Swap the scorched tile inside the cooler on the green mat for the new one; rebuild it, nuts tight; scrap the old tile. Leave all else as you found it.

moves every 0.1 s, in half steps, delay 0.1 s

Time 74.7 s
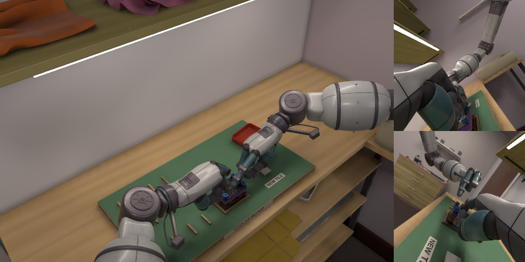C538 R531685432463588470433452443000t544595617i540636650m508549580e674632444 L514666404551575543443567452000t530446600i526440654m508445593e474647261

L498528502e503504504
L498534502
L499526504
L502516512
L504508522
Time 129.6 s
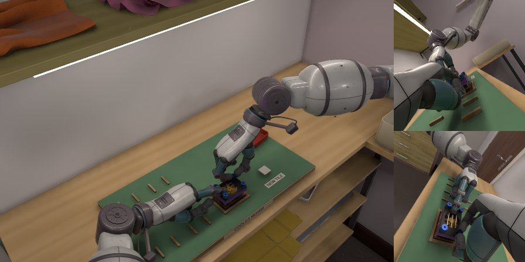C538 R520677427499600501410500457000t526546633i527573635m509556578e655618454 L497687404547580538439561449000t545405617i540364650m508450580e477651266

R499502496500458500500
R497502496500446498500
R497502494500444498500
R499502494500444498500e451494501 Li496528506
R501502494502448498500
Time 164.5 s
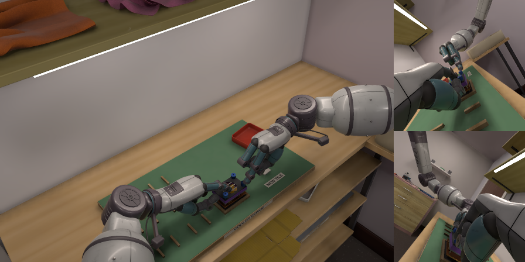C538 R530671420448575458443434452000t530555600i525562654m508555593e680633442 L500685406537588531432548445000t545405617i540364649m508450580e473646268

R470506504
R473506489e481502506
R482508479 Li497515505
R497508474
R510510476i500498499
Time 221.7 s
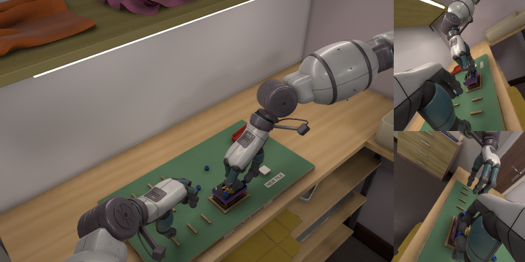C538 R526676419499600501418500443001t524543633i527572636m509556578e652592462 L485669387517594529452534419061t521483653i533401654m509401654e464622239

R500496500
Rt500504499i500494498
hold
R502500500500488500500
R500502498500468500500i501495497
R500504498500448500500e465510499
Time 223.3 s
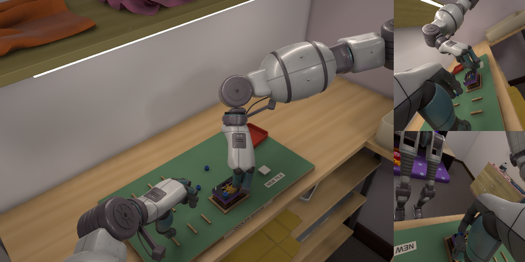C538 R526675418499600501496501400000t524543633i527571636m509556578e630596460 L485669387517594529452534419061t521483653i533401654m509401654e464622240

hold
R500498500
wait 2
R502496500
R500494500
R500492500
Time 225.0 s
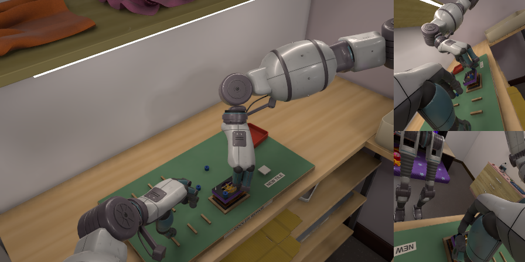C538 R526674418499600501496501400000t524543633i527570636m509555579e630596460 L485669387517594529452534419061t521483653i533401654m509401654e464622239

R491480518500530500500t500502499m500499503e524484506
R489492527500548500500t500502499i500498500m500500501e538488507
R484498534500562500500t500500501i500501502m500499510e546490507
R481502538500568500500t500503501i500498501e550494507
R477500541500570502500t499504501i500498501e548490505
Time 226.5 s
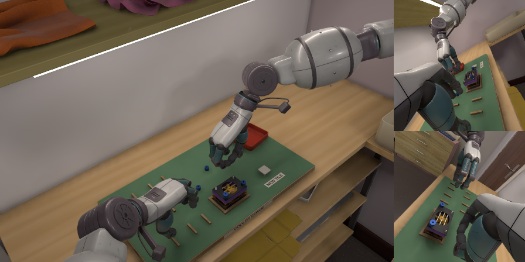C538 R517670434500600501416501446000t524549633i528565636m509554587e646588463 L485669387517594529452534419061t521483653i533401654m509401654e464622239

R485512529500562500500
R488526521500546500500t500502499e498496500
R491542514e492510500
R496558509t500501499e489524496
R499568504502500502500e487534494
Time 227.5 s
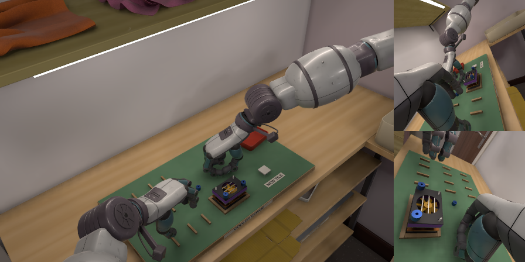C538 R513688441499600501401500483000t524548633i528565635m509554586e644592462 L485669387517594529452534419061t521483653i533401654m509401654e464622239

hold
hold
R500468500
R500438502t500500499i500501499
R500418502t500494500i499508500m500500503
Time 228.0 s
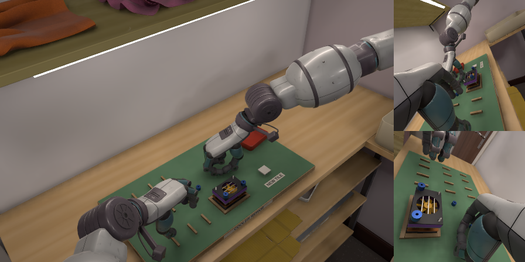C538 R513684441499600501401499483000t524548633i528565635m509554586e644592462 L485669387517594529452534419061t521483653i533401654m509401654e464622239

R504432497t500489502i498513500m500500506e509462504
R504446491500504500500t500489501i498513501m500500507
R509466482500510498500i499508500
R520486468500520498500
R531494451500528498500
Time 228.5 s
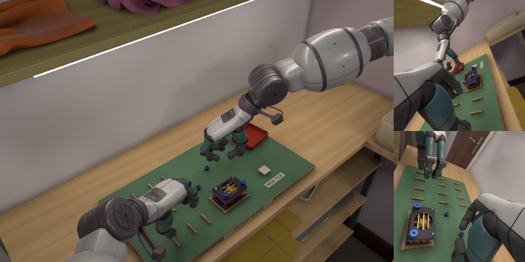C538 R515671438500600501401500488009t524537634i526580635m509554593e648584463 L485669387517594529452534419061t521483653i533401654m509401654e464622239

R542498435500536500500
R547498426500540500500
R542500433500540500500
R532502445500534500500
R522508465500522500500
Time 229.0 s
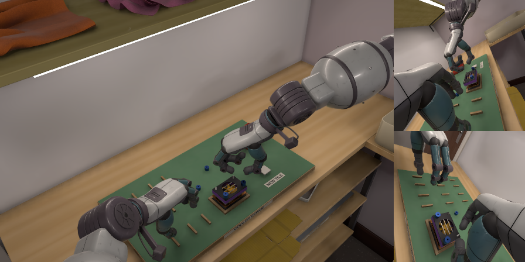C538 R525670423500600501402499519010t524536634i526580635m509554593e655591462 L486669387517594529452534419061t521483653i533401654m509401654e464622239

R513514481500510500500e500512498
R505512493500504500500
hold
R500500498
hold
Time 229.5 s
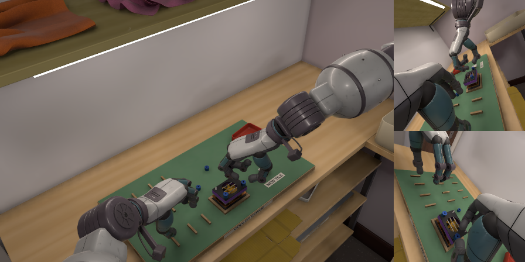C538 R527672419499600501404499527010t524536634i526580635m509554593e656595462 L485669387517594529452534419061t521483653i533401654m509401654e464622239

hold
hold
R500510500
R500520500
R500524500
R500518502
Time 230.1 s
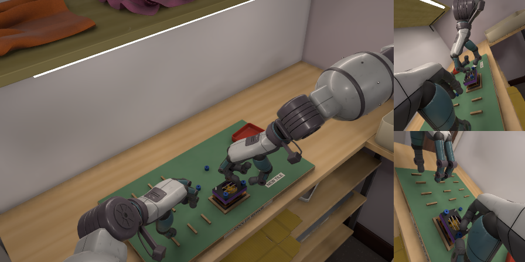C538 R527675419499600501404499527010t524536634i526580635m509554593e656596461 L485669387517594529452534419061t521483653i533401654m509401654e464622239

hold
hold
R500500500
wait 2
Rt500505500i500497500
Rt500507500i500495500
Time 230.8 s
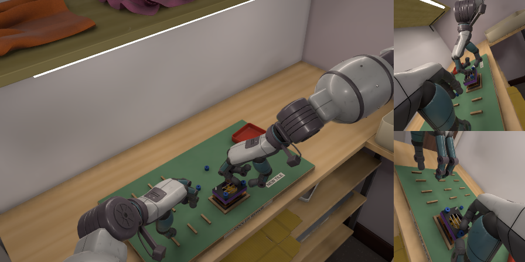C538 R527676419499600501404499527010t524536634i526580635m509554593e656598461 L485669387517594529452534419061t521483653i533401654m509401654e464622239

hold
Ri500495500
Ri500495500
Rt500496500i500498500
Rt500499499i500499499m500500499
Rt501502498i501497498m500500496
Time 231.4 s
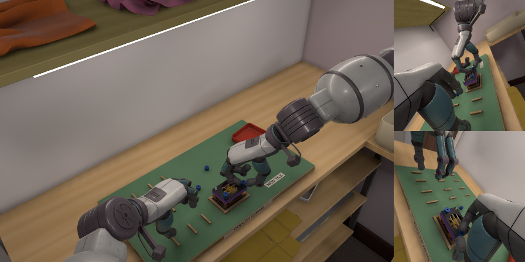C538 R527676419499600501404499527002t524541634i527574636m509554593e656598461 L485669387517594529452534419061t521483653i533401654m509401654e464622239

Rt501504498i501496498m500499496
Rt501505498i501495498m500500496
Rm500500496
Rm500500496
Rm500500496
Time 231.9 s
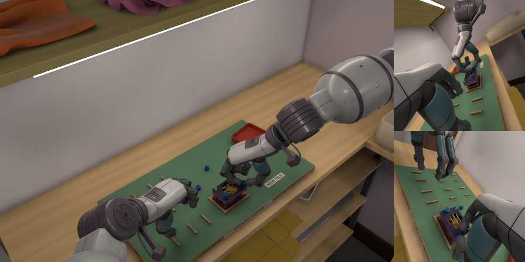C538 R527676419499600501404499527000t524543632i527573635m509554587e656598461 L485669387517594529452534419061t521483653i533401654m509401654e464622239

Rm500500496
Rm500500496
Rm500500496
hold
R500500500500496500500m500501498
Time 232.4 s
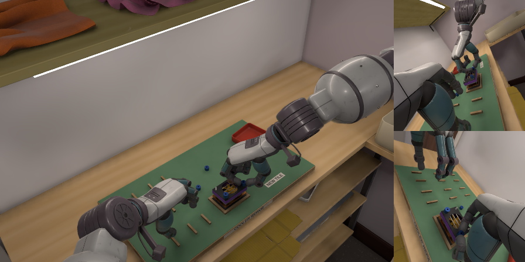C538 R527676419499600501404499527000t524543632i527573635m509554581e656598461 L485669387517594529452534419061t521483653i533401654m509401654e464622239

R500498500500474500500
R498498500500452500500m500502498e503456507
R498498500500438500500
R498498500500436500500i501495498
R498500500498436500500
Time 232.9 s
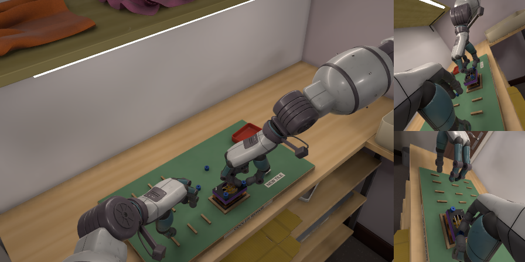C538 R527676419500600502400500494001t525543632i527573635m509556578e656591462 L485669387517594529452534419061t521483653i533401654m509401654e464622239

R498498500498438500500e461430510
R498498500498442500500
R496498501500446498500
R498500500498444498500
R498498500498440500500
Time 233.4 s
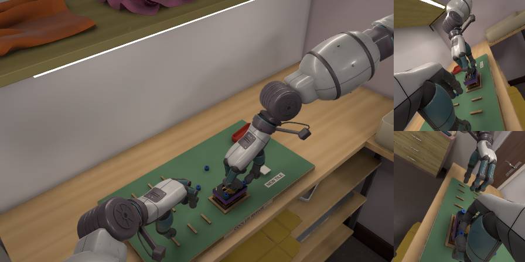C538 R526676419500600502415501447000t525543632i527572635m509556578e648579464 L485669387517594529452534419061t521483653i533401654m509401654e464622240

R500500498498436500500
R500500498500434500500
R500500498500434500500
R498500498500434500500e444518495
R498498498500436498500
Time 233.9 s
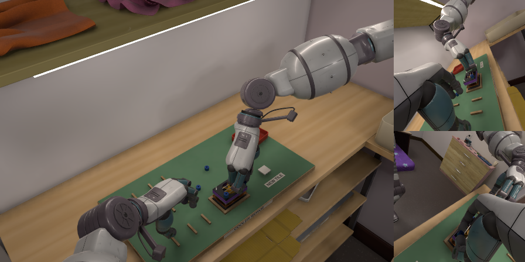C538 R526677419498600501456500410000t525543632i527572635m509556578e641588463 L485669387517594529452534419061t521483653i533401654m509401654e464622240

R500498498502436498500
R500498498502446498500
R500496498500470500500e466496494
R500494500
R502492502
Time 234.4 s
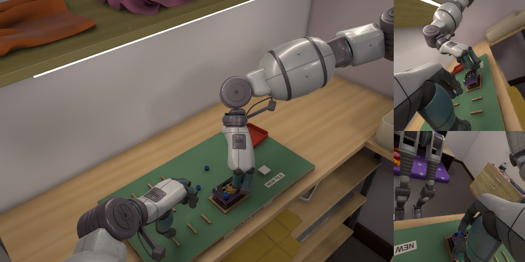C538 R526676418499600500496500400001t525543633i527572635m509556578e628590461 L485669387517594529452534419061t521483653i533401654m509401654e464622239

R502494500
hold
hold
hold
hold
R502500500
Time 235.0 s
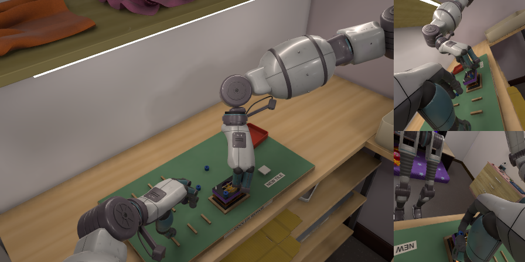C538 R526675418499600501495500400001t525543633i527572635m509556578e628589461 L485669387517594529452534419061t521483653i533401654m509401654e464622239

R502504500
R502506500
R500506500
hold
hold
hold
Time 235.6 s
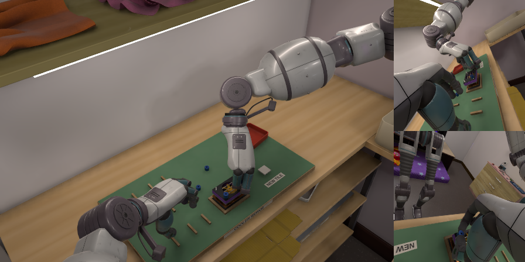C538 R526677418499600501495500400000t525543632i527572635m509556578e628589461 L485669387517594529452534419061t521483653i533401654m509401654e464622239

Rt500502500i500497499
Rt501500500i500499500
Rt500499500i500501500
hold
Rt500499499i500501499
Rt500498500i500501500
Rt500495500i500505500m500500501
Ri499507500m500499506
Ri499505500m500499507
Rm500500507
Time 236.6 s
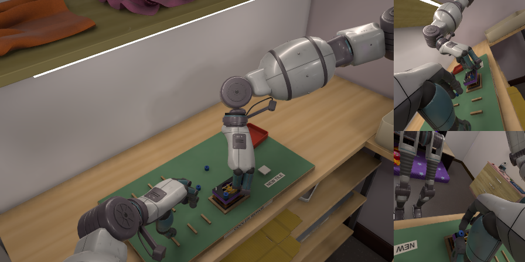C538 R526677418499600501495501400009t525538633i526579635m509555582e628589461 L485669387517594529452534419061t521483653i533401654m509401654e464622240

Rm500500507
Rt499499501m500500507
Rm500499506
hold
hold
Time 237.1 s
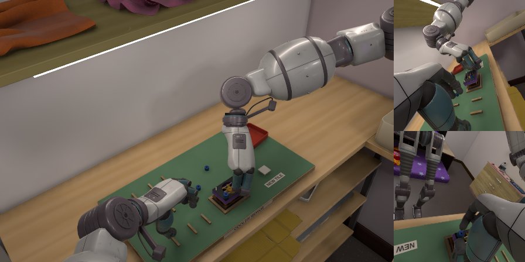C538 R526677418499600501495501400011t524536633i526580635m509554592e628589461 L485669387517594529452534419061t521483653i533401654m509401654e464622239

R502488500500508500500
R502480502500522500500
R502480502500542500500
R504492501500558500500e557484509
R504496501500568500500e563478508
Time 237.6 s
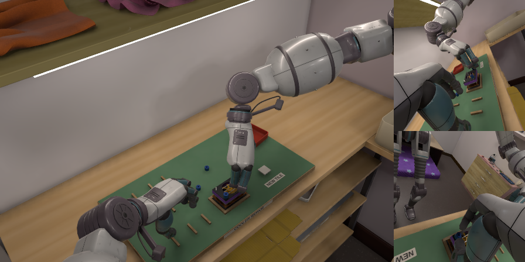C538 R526674418499600501476501403011t524536633i526580635m509554593e632588462 L485669387517594529452534419061t521483653i533401654m509401654e464622239

R502496502500572500500
R500496502500572502500
R502500500500570502500e546464505
R502498502500566502500
R502498500500560502500
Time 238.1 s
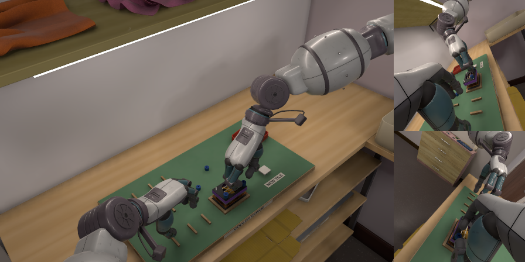C538 R526673419500600502425501434011t524536633i526580635m509554593e646581464 L486669387517594529452534419061t521483653i533401654m509401654e464622239

R502498500498556502500e535502499
R502498500498556502500e546546495
R504500499500560500500e551586490
R504498501502564500500e544590485
R502500502502568502500
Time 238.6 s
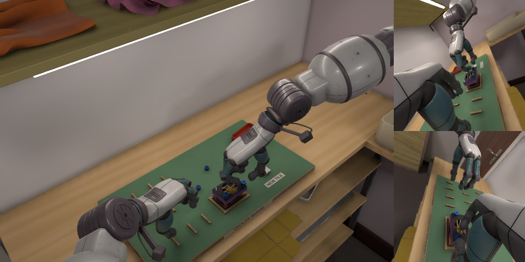C538 R527672419500600500402500478011t524536633i526580635m509554593e655585463 L485669387517594529452534419061t521483653i533401654m509401654e464622239

R501498504502572502500
R500500502502566502500
R498498500502542502500
hold
R500500502
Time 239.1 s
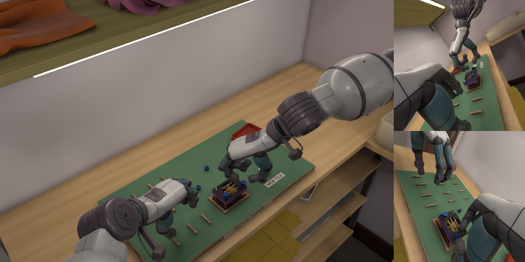C538 R527672419499600500404499526011t524536633i526580635m509554593e658600460 L485669387517594529452534419061t521483653i533401654m509401654e464622239

hold
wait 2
R500512500
R500522500e496504499
R502526500
R500518500
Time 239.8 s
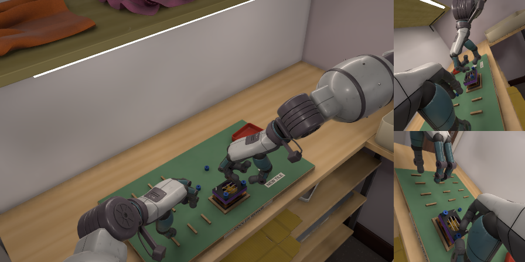C538 R527674419499600501404499526011t524536633i526580635m509554593e657601460 L485669387517594529452534419061t521483653i533401654m509401654e464622239

hold
R500504500
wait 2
Rt500503500i500496500
Rt500505500i500495500
Ri500495500
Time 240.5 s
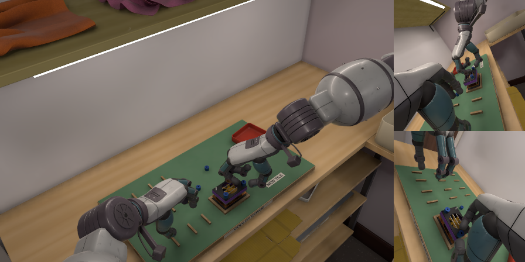C538 R527677419499600501404499526010t524537633i526580636m509554593e657602460 L485669387517594529452534419061t521483653i533401654m509401654e464622239

Ri500495500
Rt500502500i500495500
Rt500502500i501495500
Rt500503500i500500499
Rt500500499i500498499
Rt501502498i501496498m500500498
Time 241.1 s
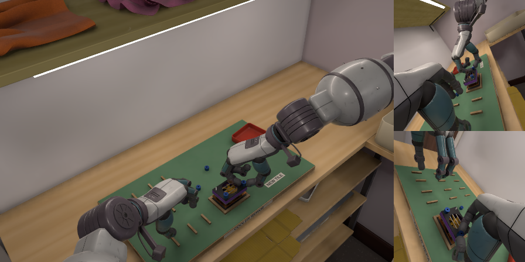C538 R527676419499600501404499526001t524542634i527573636m509554593e657602460 L485669387517594529452534419061t521483653i533401654m509401654e464622239

Rt501502498i501494498m500499496
hold
Rt501503499m500500496
Rm500500496
Rm500500496
Rm500500496
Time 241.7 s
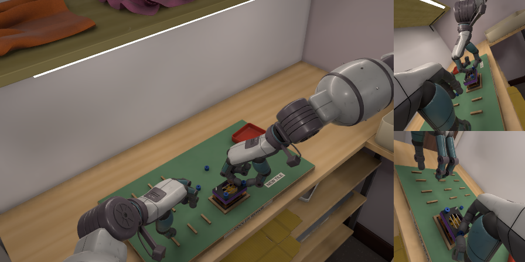C538 R527677419499600501404499526000t524542633i527572636m509554587e657602460 L485669387517594529452534419061t521483653i533401654m509401654e464622240

R502498498500496500500m500500496
R500498498500474500500t500503498m500500496
R500498500500452500500
R498498500500438500500t500505498i501494497m500501497
R498498500498436500500e486442513
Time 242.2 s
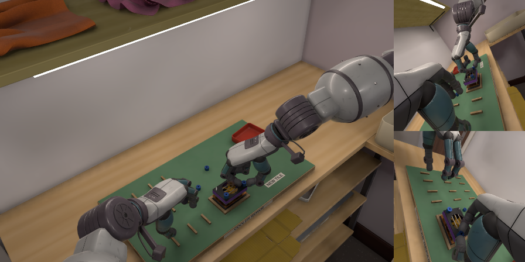C538 R527676419499600501401499510000t524542633i527572636m509554581e658599460 L485669387517594529452534419061t521483653i533401654m509401654e464622240

R498498500498436500500
R498498500498436500500m500501499e466436513
R498498500498438500500
R498498502498440498500
R498500500500440498500
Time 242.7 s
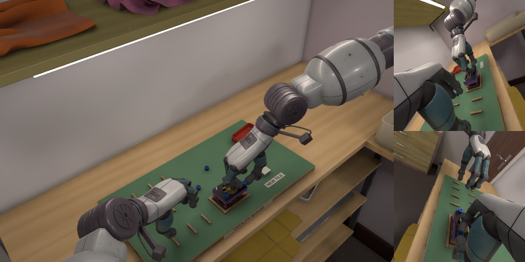C538 R526676419499600502410500457000t524543633i527572635m509555579e652585463 L485669387517594529452534419061t521483653i533401654m509401654e464622239

R498498500500438498500e463516497
R500500498498436498500
R500500498498434500500e452522495
R499504496500434500500
R498500498500434500500
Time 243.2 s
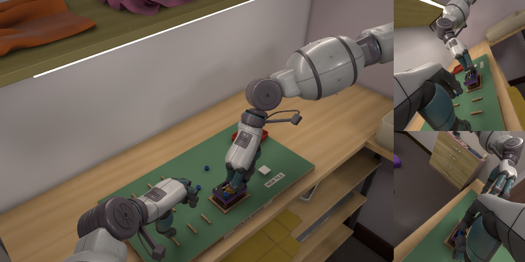C538 R526677419499600501444500417000t524543633i527572635m509556579e643589463 L485669387517594529452534419061t521483653i533401654m509401654e464622240

R500498498500436498500e435512492
R500500498500436498500
R500496500502454498500
R500498500502478498500
R500494502502494500500
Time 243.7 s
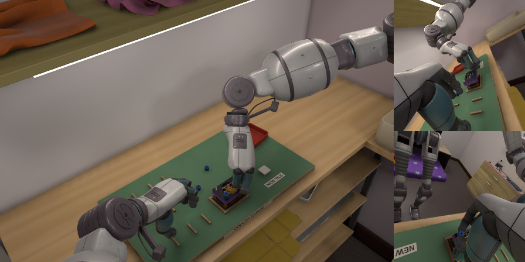C538 R526676418499600500494500400000t524543633i527571635m509556579e629592461 L485669387517594529452534419061t521483653i533401654m509401654e464622240

R500494502
hold
hold
hold
hold
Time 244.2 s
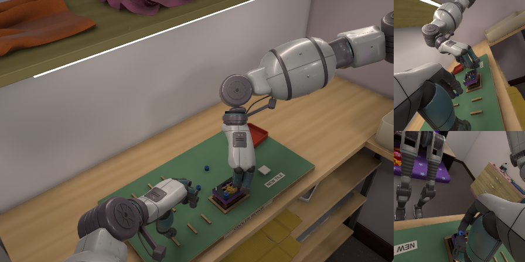C538 R526675418499600501496501400000t524543633i527571635m509556579e629592461 L485669387517594529452534419061t521483653i533401654m509401654e464622239

R500484500e500486502
R498470502500504500500e503480504
R494468511500518500500e515480505
R490482520500536500500e530490506
R484492532500554500500e542492508
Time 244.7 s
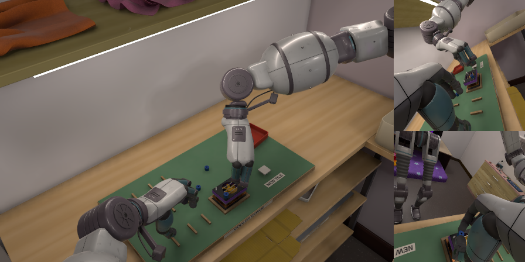C538 R525671420499600501489501401000t524543633i527571635m509556579e629589461 L485669387517594529452534419061t521483653i533401654m509401654e464622240

R481496536500566500500e548490507
R479500541498570500500e550488507
R477500541498572502500e546482505
R479502541500572502500
R477500541502572502500
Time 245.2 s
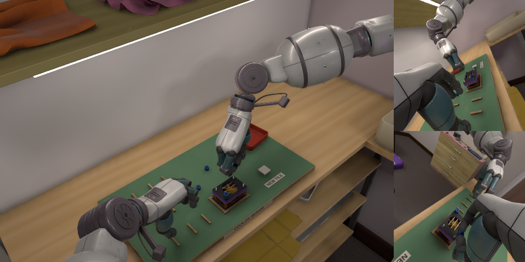C538 R520670429500600500437501423000t524543633i527571635m509556579e640586463 L486669387517594529452534419061t521483653i533401654m509401654e464622239

R477500541500570502500
R477502541500570502500e515458503
R481506536500568502500e509462502
R483514530502560502500e510498500
R489534518502538502500e508530498
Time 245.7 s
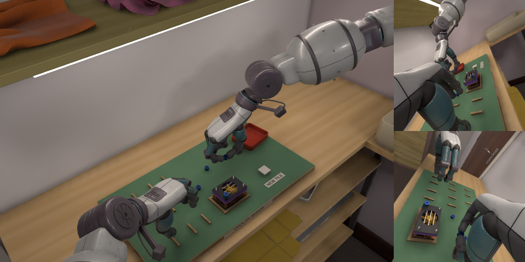C538 R515670439500600500404500471000t524543633i527571635m509556579e644577464 L485669387517594529452534419061t521483653i533401654m509401654e464622239

R494548511502516502500e500538498
R497560507e491534498
R498568502e489534496
R500560500e491530496
R500542500e495520497
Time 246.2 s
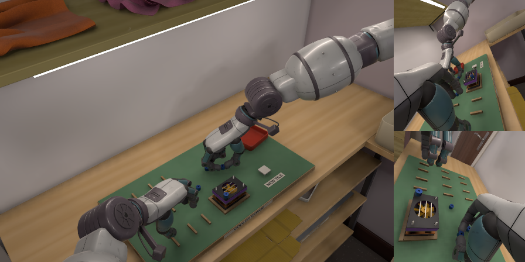C538 R513684441500600501402500483000t524543633i527571635m509556579e643586463 L485669387517594529452534419061t521483653i533401654m509401654e464622240

R502524500
hold
hold
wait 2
Rt501502499i501497499
Rt499500500i500499500
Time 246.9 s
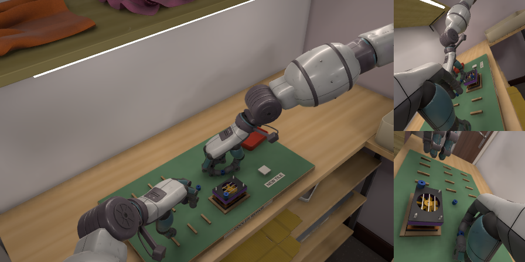C538 R514688441500600501402500483000t524543633i527571635m509556579e642588463 L485669387517594529452534419061t521483653i533401654m509401654e464622239

Rt500499500i500501500
hold
Rt500499500i500501500
Ri500501500
Rt500495500i499506499m500500501
